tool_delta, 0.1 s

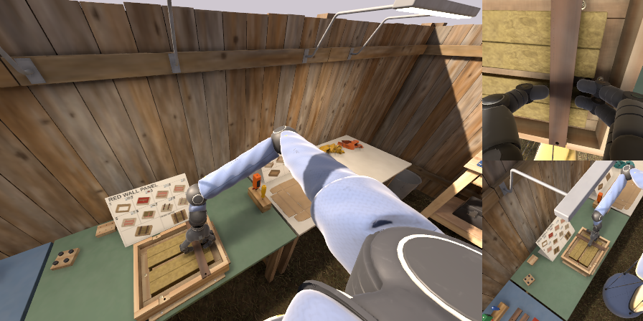R -223 857 394, -15 99 -6, 87 16 48, 44, tips 0 -34 159, 15 32 160, -15 32 160. Base. Camera 935, 0 60 80, 100 0 0

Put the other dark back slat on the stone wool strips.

R510504480500500504500t500500500i500500500m500500500
